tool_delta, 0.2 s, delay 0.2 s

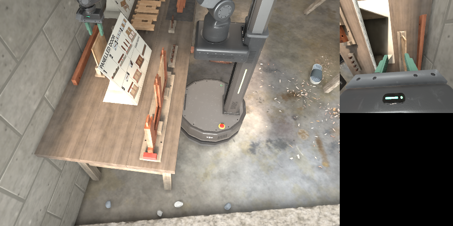R -379 786 1002, 0 100 0, -99 0 13, 46. Base. Camera 1849, -1 83 55, 100 2 0

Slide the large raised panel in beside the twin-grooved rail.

R473537544500500499500 B500500500
